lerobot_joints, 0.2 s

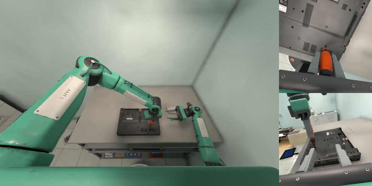R joints 10 18 5 78 -81 99 -91, 525 -229 118, 0 99 -12, 100 1 0, 50. L joints 94 -3 -126 94 92 -54 -75, 464 -91 120, 0 1 -100, 17 -99 -1, 26. Torso joints 772. Base. Head 0 46. Camera 135 -2 764, 69 0 -72, 0 -100 0
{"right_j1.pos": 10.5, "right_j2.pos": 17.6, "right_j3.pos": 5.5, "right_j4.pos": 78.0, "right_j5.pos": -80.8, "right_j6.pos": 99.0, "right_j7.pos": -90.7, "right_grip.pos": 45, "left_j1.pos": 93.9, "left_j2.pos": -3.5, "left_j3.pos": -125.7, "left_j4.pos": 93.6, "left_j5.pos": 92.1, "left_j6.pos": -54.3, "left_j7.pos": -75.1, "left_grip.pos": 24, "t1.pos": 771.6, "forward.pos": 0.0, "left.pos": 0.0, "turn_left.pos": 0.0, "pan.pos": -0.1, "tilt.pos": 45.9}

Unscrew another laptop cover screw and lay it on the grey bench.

{"right_j1.pos": 10.5, "right_j2.pos": 17.5, "right_j3.pos": 5.5, "right_j4.pos": 77.8, "right_j5.pos": -80.9, "right_j6.pos": 99.1, "right_j7.pos": -90.8, "right_grip.pos": 45, "left_j1.pos": 93.7, "left_j2.pos": -3.7, "left_j3.pos": -126.6, "left_j4.pos": 93.5, "left_j5.pos": 92.1, "left_j6.pos": -52.9, "left_j7.pos": -45.0, "left_grip.pos": 0, "t1.pos": 772.6, "forward.pos": -0.1, "left.pos": -0.2, "turn_left.pos": 0.0, "pan.pos": -0.1, "tilt.pos": 45.9}
